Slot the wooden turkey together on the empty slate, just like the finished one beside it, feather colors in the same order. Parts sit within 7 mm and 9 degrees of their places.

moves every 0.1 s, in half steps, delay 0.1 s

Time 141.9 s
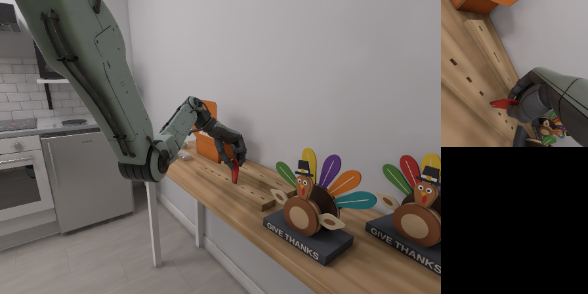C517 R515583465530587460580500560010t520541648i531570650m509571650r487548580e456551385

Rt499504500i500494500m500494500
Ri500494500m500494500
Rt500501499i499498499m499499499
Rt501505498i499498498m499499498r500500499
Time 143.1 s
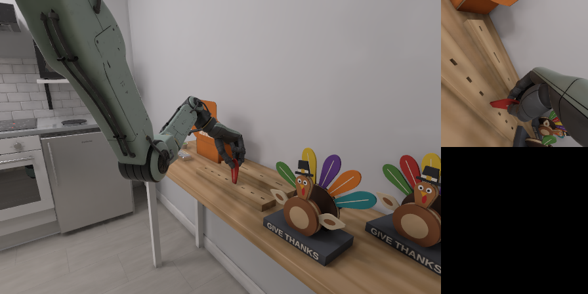C517 R515583465530587460580500560002t519544648i531565650m508565649r487549572e456551385

R500484500r500501497
R500472500
R500464500
R504458500498500500500r500501498
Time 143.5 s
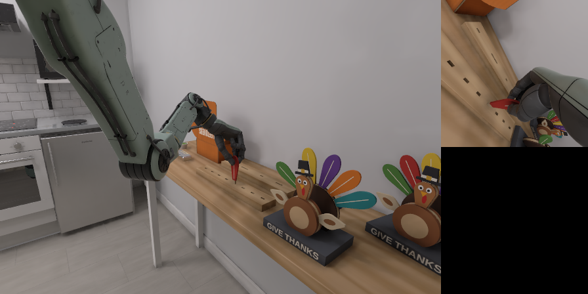C517 R515578465530587460580499560002t519544648i531565650m508565650r487550569e456551386

R515450494496500498500
R531444487494500497500
R550444477489502491500
R565446469482502486500
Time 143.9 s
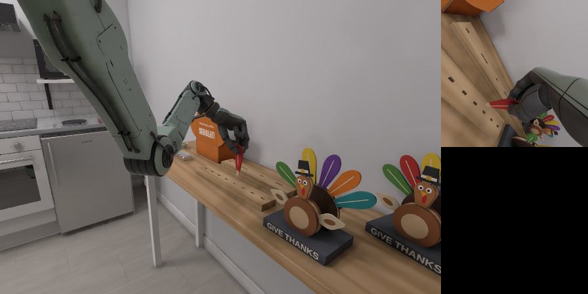C517 R519567463532584457580500560002t519544648i531565650m508565650r487551567e458549389

R570452460478500484500
R572456454478500484500
R569462448478500482500
R566464443478500482500
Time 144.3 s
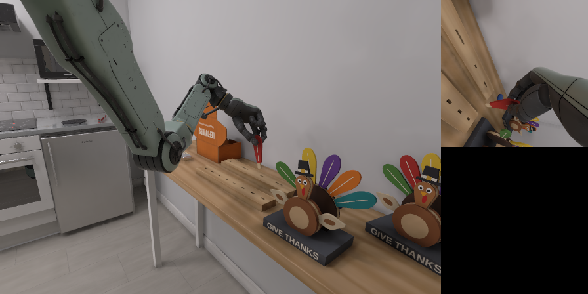C517 R536556453541573445580500560002t519544648i531565650m508565650r487551567e463547391

R561470435478500482500
R555474428478500482500
R539482417478500482500
R525492411480500484500
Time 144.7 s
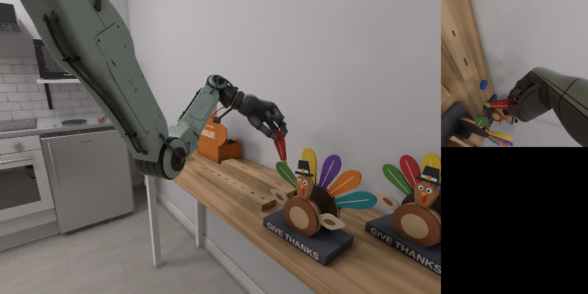C517 R550549435551554433580499560002t519544648i531565650m508565650r487551567e465551383

R509508417485500488500
R500520428489500491500
R501526452
R503526475
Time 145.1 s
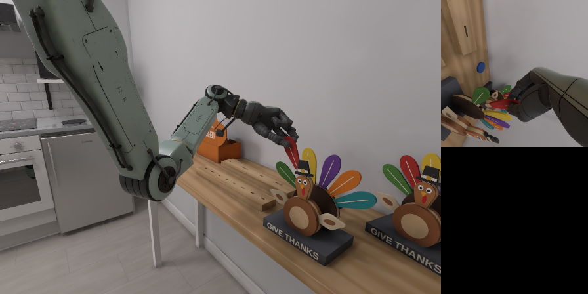C517 R551551420554546429580498560002t519544648i531565650m508565650r487551567e462556372

R503516492
hold
R500500502
hold
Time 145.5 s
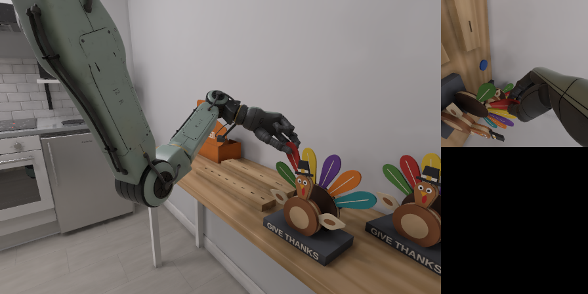C517 R552554418554545429580498560002t519544648i531565650m508565650r487551567e461557369

hold
R500500500
R502504498
R506510495498500498500
R505514493
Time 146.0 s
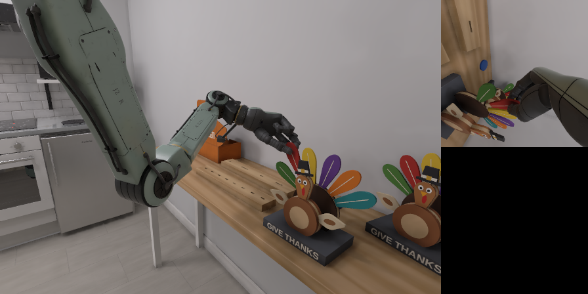C517 R552555418554545429580498560002t519544648i531565650m508565650r487551567e461557369

R505514491498500498500
R507518489500498498500
R507522487
R505518489
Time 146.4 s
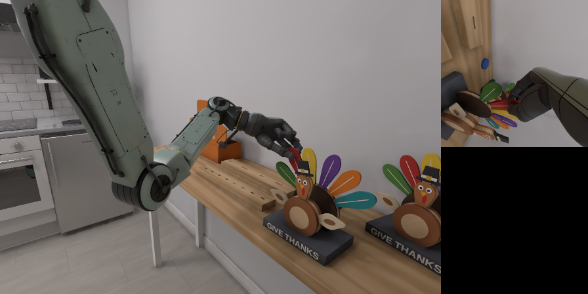C517 R554558416555544429579498561002t519544648i531565650m508565650r487551567e460558367

R503510494
hold
hold
R500500500t501507498i499497499m500497498r500501500
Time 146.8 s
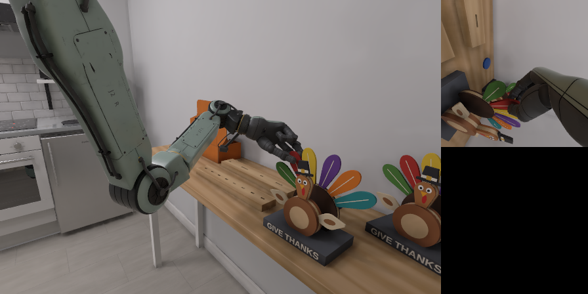C517 R554560415555544429579498561002t519544648i531565650m509566649r487551567e459558365

Rt500502500i500499500m500499500
Rt500499500i500501500m500501500r500499500
Rr500499500
Rt500499500i500501500m500501500
Ri500501500m500501500
Rt500497500i500503500m500503500
Rt500496500i500504500m500504500
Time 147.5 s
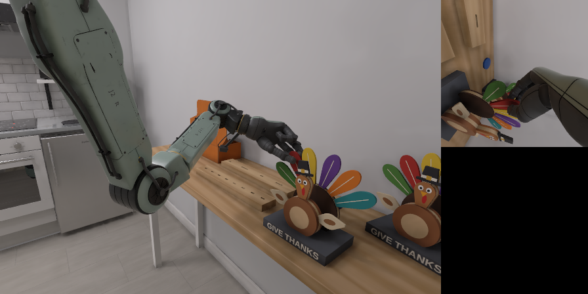C517 R554560415555544429579498561007t519542648i531567650m509568650r487550567e459558365

Ri500505500m500505500r500499502
Ri500504500m500504500r500499506
Ri500503500r500499506
Rr500499507
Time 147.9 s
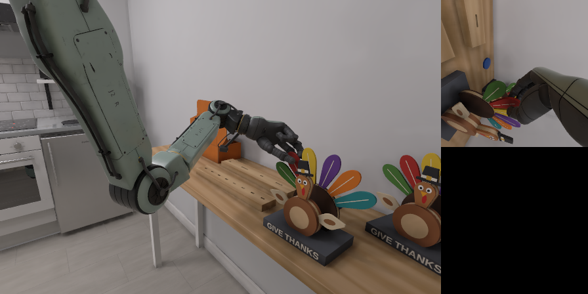C517 R554560415555544429579498561015t519539648i531572650m509573650r487549571e459558365

R498498502r500499507
R493488509
R488476517
R483466526
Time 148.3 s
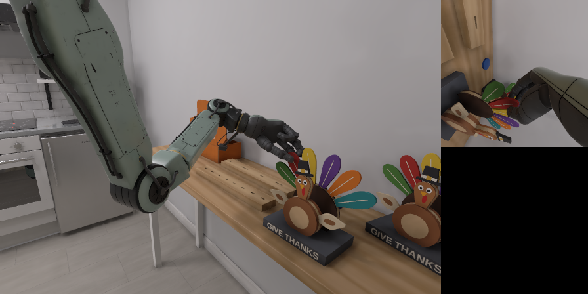C517 R553558417556544429579498561016t519539648i531573650m509573650r487548579e459558366

R481458528
R481444526
R484430522t500498500i500503500m500503500
R490424517t500494500i500506500m500506500
